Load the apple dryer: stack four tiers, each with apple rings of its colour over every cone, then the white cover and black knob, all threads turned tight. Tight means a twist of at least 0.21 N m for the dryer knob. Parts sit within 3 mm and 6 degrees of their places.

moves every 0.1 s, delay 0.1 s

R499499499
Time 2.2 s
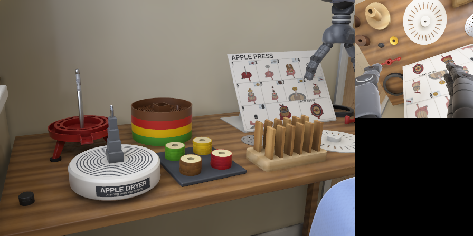C517 R641551562500600500400500502152t500408677i515590678m485590678e673482453

R499497499
R499493499e499496503
R499487499e501490503
R499482499e502484503
R499478499e498481503
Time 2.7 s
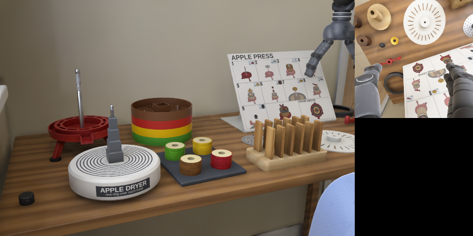C517 R641548562500600500400500502152t500408677i515590678m485590678e673480453

R499473499e494479502
R498472499e492479502
R498475499e496480502
R499477499e499480503
R500476499e499480503
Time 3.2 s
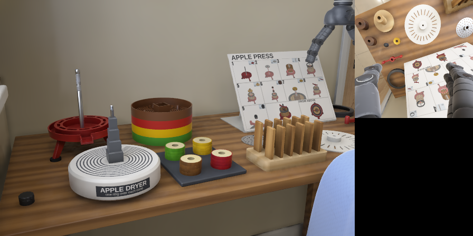C517 R641535562500600500400500502152t500408677i515590678m485590678e671468453

R500475499e498480503
R499478499e500480503
R499478499e500480503
R499477499e500480503
R499477498e500480503
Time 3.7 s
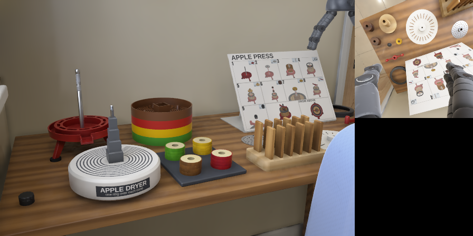C517 R641523562500600500400500502152t500408677i515590678m485590678e671457453

R499478498e499480503
R499478499e499481503
R499477499e498481503
R499478499e500481503
R499478499e500481503
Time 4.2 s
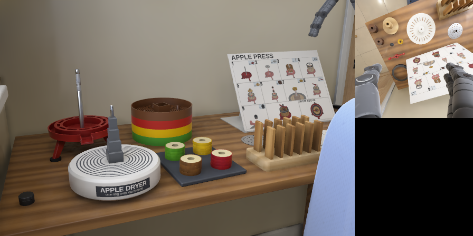C517 R641512562500600500400500502152t500408677i515590678m485590678e671445453

R499478499e500481503
R499479499e501481504
R498482498e506481505
R499487498e507486505
R499493499e503494504
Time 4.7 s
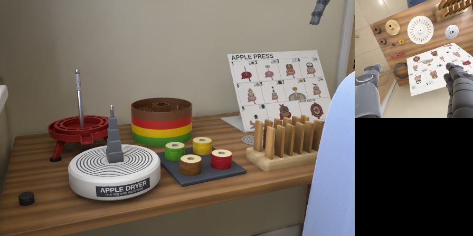C517 R641502562500600500400500502152t500408677i515590678m485590678e672434453

hold
hold
hold
hold
hold
hold
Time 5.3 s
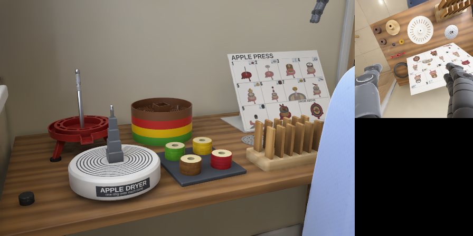C517 R641502562500600500400500502152t500408677i515590678m485590678e673432453

hold
Re503500504
hold
Re507497505
Re509497506
Re510496506
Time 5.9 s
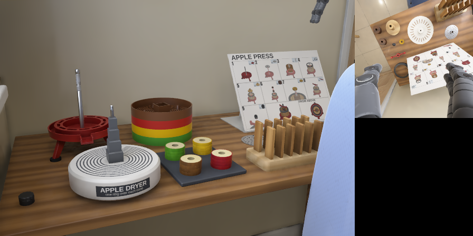C517 R641502562500600500400500502152t500408677i515590678m485590678e675431454

Re510496506
Re510495506
R498499498e512494506
Re513494507
Re513493508
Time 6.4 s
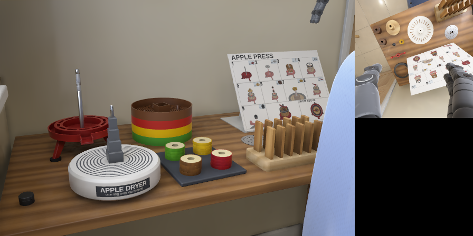C517 R641502562500600500400500502152t500408677i515590678m485590678e681428455

R499499499e513492508
Re514492508
Re514492509
Re514491509
Re514490509
